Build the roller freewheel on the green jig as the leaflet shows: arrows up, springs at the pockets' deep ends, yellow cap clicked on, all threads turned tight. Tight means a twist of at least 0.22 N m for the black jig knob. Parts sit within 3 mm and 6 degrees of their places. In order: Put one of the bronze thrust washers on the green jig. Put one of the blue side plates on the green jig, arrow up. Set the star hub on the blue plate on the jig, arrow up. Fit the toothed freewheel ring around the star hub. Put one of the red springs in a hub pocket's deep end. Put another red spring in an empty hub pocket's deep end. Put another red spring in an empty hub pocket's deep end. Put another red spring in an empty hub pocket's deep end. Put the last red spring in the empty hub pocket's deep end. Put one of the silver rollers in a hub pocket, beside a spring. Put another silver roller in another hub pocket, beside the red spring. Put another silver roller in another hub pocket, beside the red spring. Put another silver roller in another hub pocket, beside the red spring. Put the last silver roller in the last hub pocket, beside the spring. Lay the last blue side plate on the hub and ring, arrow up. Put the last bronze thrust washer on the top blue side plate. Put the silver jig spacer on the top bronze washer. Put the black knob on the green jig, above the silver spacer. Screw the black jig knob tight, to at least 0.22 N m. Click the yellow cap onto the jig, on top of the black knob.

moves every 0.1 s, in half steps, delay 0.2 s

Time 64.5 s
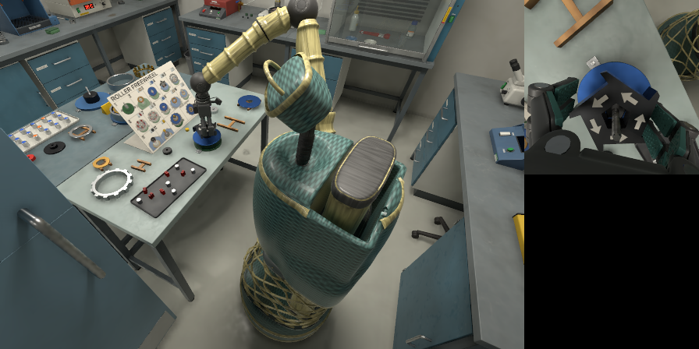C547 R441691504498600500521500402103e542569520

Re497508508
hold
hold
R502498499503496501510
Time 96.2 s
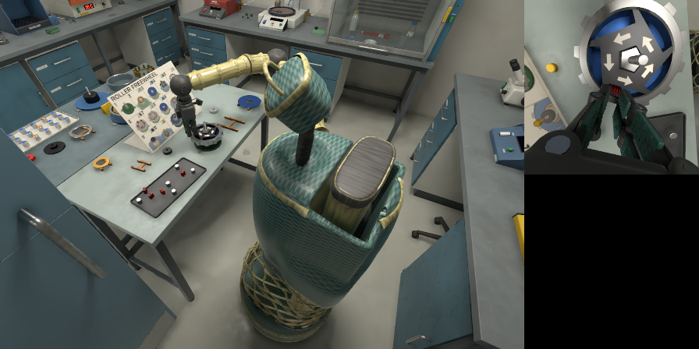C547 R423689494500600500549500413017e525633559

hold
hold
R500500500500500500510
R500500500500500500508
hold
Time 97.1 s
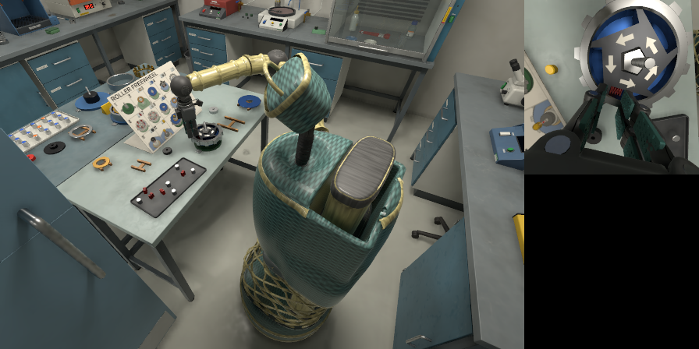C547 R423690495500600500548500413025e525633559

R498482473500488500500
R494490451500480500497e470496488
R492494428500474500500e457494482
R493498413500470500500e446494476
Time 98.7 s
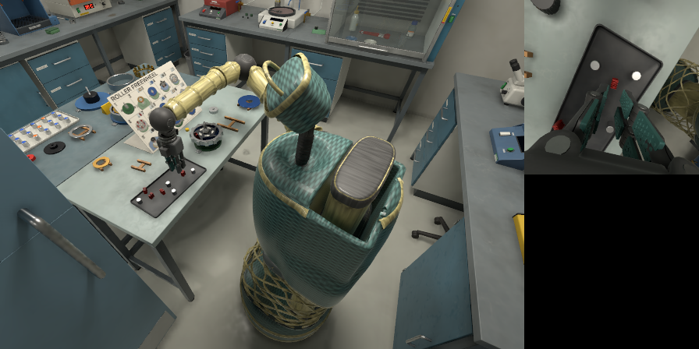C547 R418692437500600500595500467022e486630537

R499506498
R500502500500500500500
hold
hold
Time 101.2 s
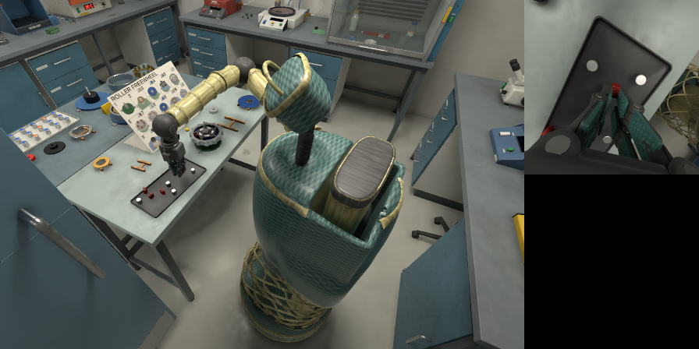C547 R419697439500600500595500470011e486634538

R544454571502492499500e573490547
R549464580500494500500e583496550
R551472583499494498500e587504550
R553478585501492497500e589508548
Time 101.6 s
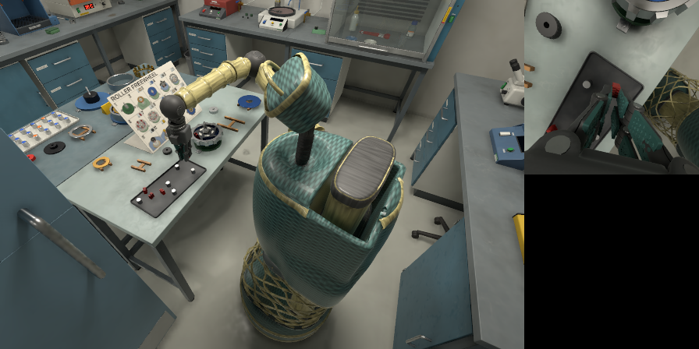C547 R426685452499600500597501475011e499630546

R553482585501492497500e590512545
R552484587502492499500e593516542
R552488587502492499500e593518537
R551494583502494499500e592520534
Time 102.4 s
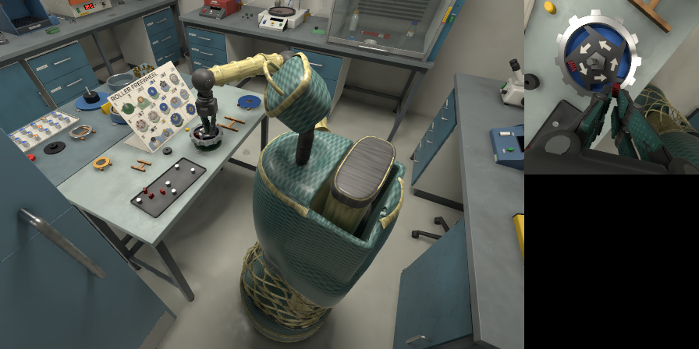C547 R449679488499600500599501485011e539636564

R504524505e506514504
R499516498
hold
hold
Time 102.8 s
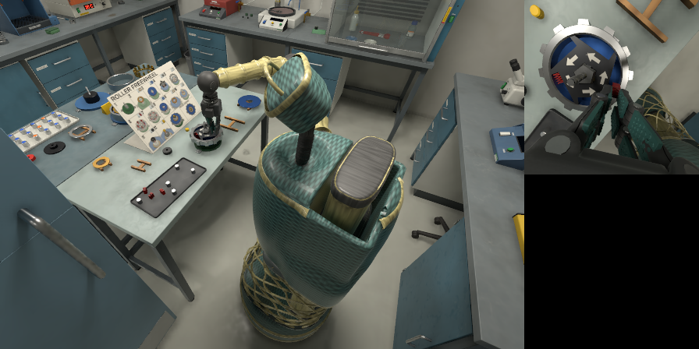C547 R452684492500600499599500488011e546641567

hold
R496506501
R494514502
R495522498
R496522495
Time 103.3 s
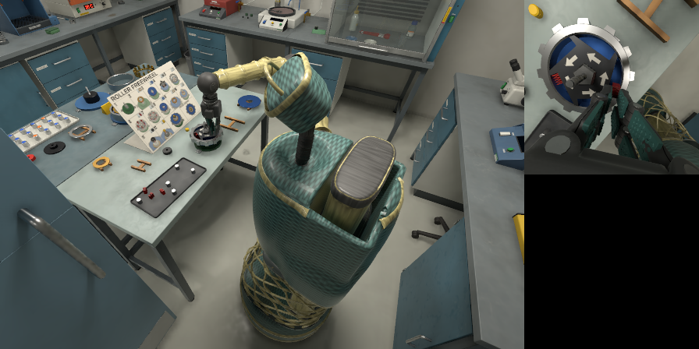C547 R451685493500600499599500487011e546641567

R495516493
R495510493
hold
hold
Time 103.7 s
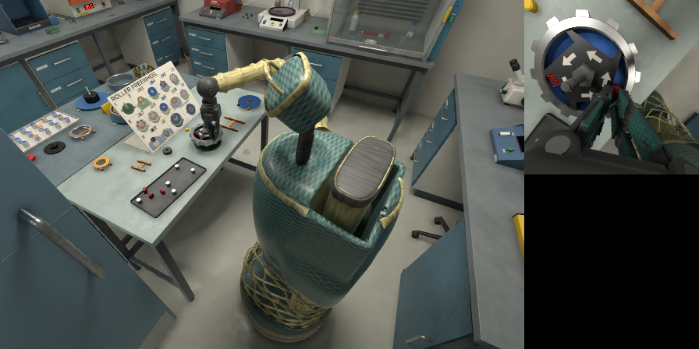C547 R450690492500600499599500487011e544642567

hold
R499500498500500500510
R499500498500500500508
hold
hold
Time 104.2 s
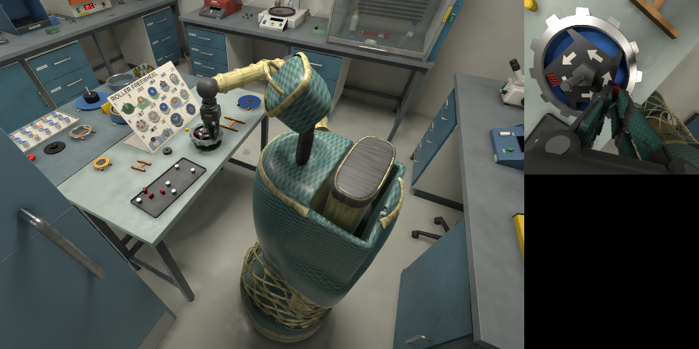C547 R450690492500600500599500487012e544642567

R499490498500502500500
R499474498500504500500e497492497
R489460489500512500500e485484493
R475454473500524500500e465468486
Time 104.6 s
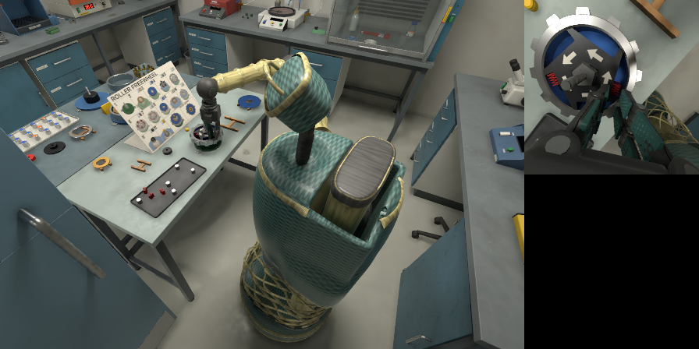C547 R450689491500600500599500487019e544642567

R458460458500532500509e442462477
R445470446500534500500e427462472
R441482439500536500500e419464467
R437490436500538500500e417466463
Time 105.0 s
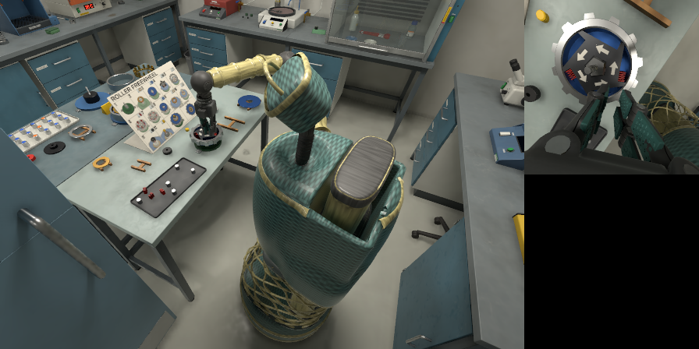C547 R445680486500600500596500471024e537636564

R434494433500538500500e415468457
R431496430500538500500e414472453
R431500430498536501500e418476452
R430504428499536503500e418476448
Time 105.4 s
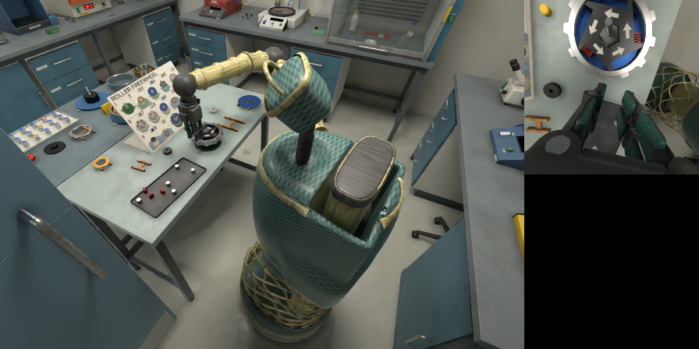C547 R431678473501600500584500446028e518628555

R430506428501538502500e421478444
R427506427501538502500e422480440
R428508429499536503500e425484438
R429510431499536503500e427488438
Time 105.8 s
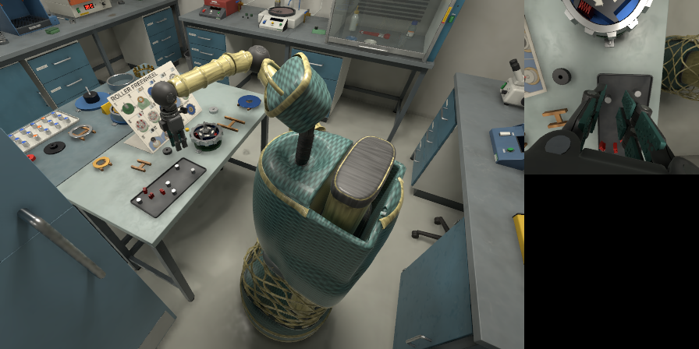C547 R416678457501600500565500424028e500623543

R431514430498538501500e430490434
R431516430498538501500e433490431
R432518434501536502500e436496432
R435520435499536503500e440498433
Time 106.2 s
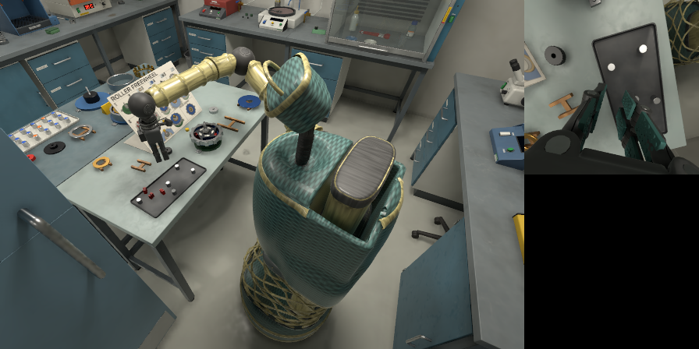C547 R400681442501600500541500409028e483620529

R437526436499538503500e445500433
R442530443501536502500e449508438
R450534453499532503500
R463538465498526501500
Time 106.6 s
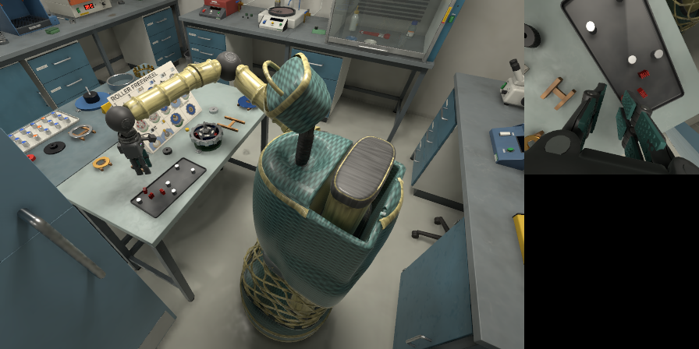C547 R386685427501600500514500401028e470619514

R477536479498520501500
R489528489499512503500
R497518497501506502500e496510500
R500508500
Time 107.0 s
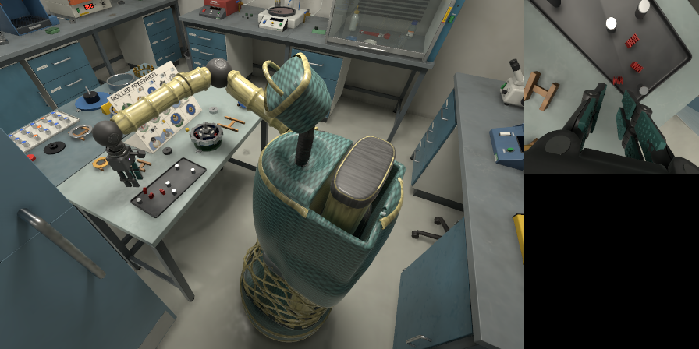C547 R378693419501600500494500400028e462621504

hold
hold
hold
R502500499500492500500
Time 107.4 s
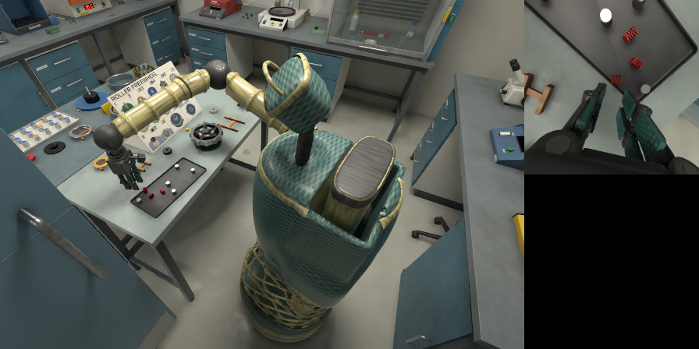C547 R377696419500600500491500400028e462623504

R505502496500484500500
R509506495500474500500
R509508495500468500500e499514509
R509508495500466500500e497518508
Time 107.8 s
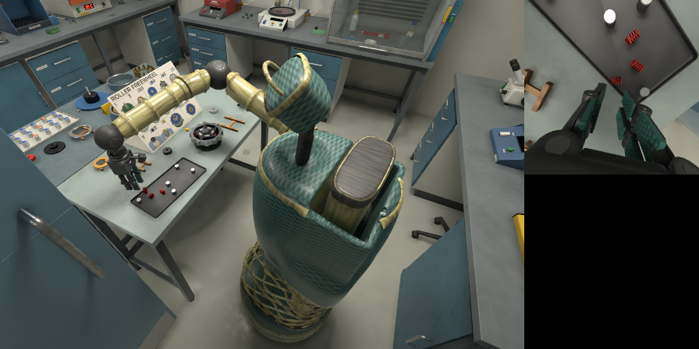C547 R378696418500600500499500400028e462623504

R509508495500468500500e498512505
R509508495500474500500e498512505
R507512495500484500500
R502520499500492500500
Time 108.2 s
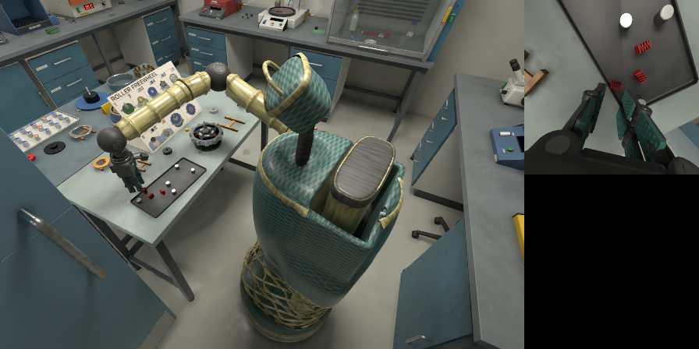C547 R380698417500600500526500403028e461626506

R500524500
R500516500
hold
hold
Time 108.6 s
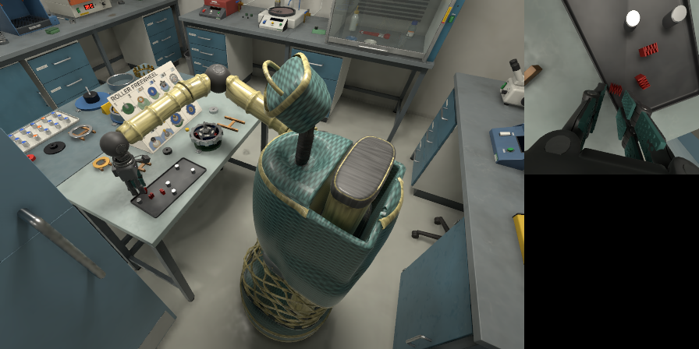C547 R380702417500600500529500404028e461628506

R500498500500500500485
hold
hold
hold
hold
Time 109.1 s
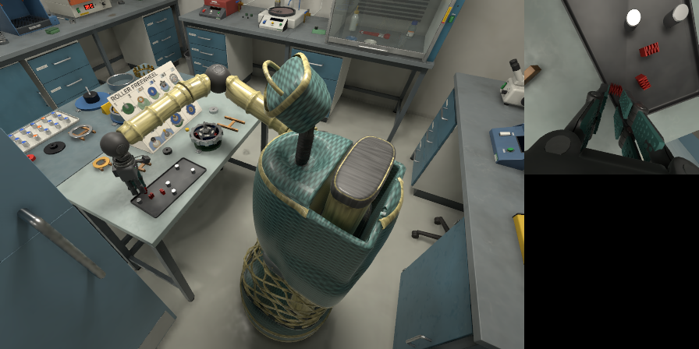C547 R380702417500600500529500404017e460628506

R501500497500500500494
hold
R500500500
hold
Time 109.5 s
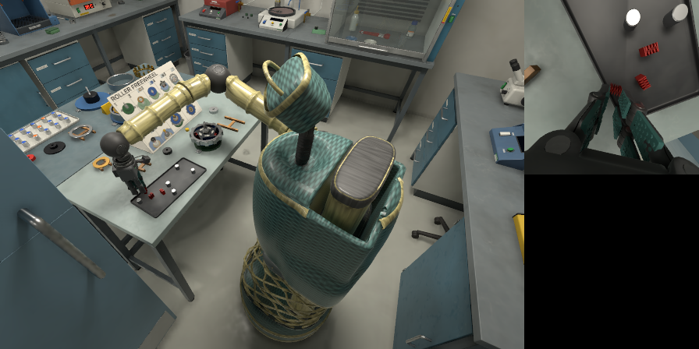C547 R380702417500600500529500404017e460628506

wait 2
R500482500e502496499
R501462502500502500500e506486500
R507446512500510500500e515474507
R515440529500516500500e526466518
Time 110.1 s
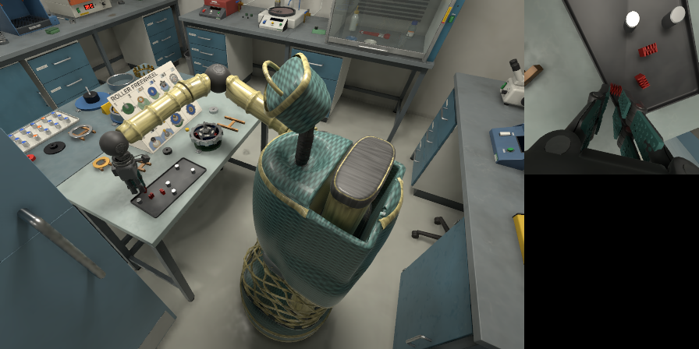C547 R380700417500600500529500404017e461628506

R527444554500522500500e543464539
R539452575500528500500e555470556
R544462588499530498500e565474565
R546472594499530498500e570478566
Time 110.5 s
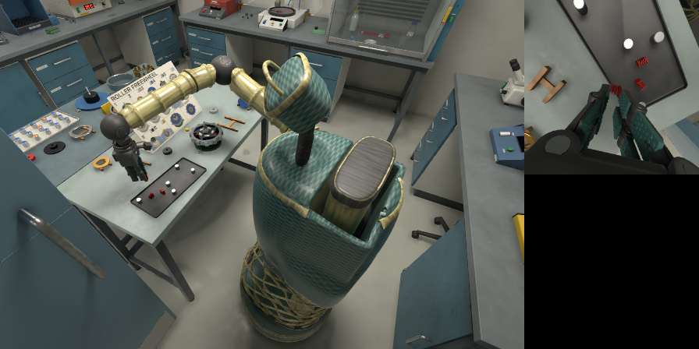C547 R385688425499600500515500401017e467621511

R544482594501530497500e570486566
R546486594502528499500e571488563
R546490594500526500500e574490560
R547490596499526498500e575494557
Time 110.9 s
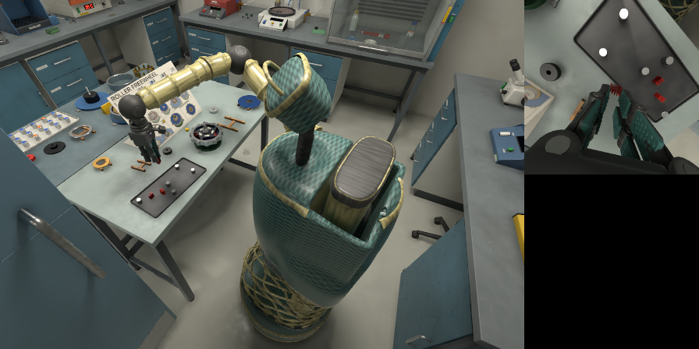C547 R394682446500600500493500400017e482616525

R546492598501528497500e576498555
R545494596502528499500e575500551
R546496594500526500500e576502548
R546496594500526500500e579502545
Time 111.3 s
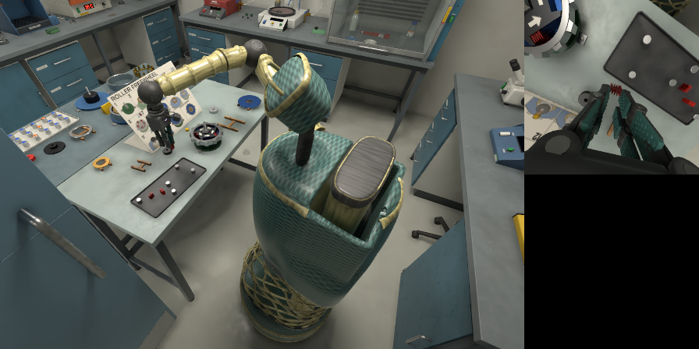C547 R404680467500600500473500404017e498615538

R547498596499528498500e578504541
R544498594501528497500e577508539
R544498594502526499500e575510536
R545500592502526499500e576510531
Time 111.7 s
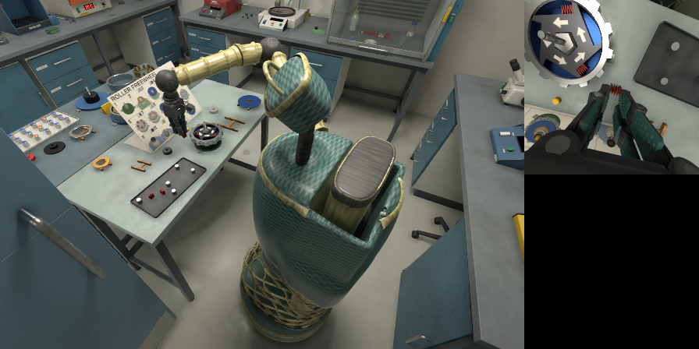C547 R416679490500600499451499413017e520617551

R542502583500524500500e567510526
R533506571500522500500e555512522
R524508551502518499500e538512516
R515512535502512499500e525510510
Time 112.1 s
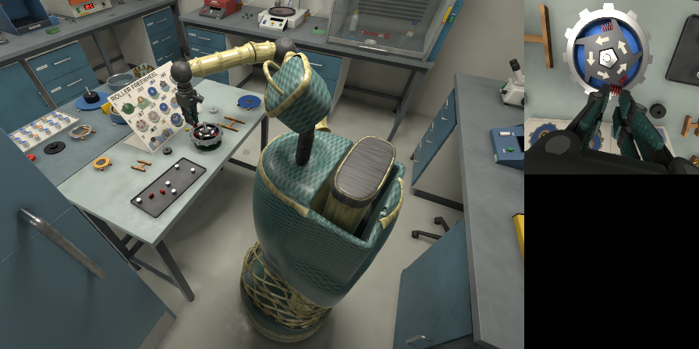C547 R425680509499600500436499423017e536619557

R509518518500506500500
R501520504
R499514498
hold
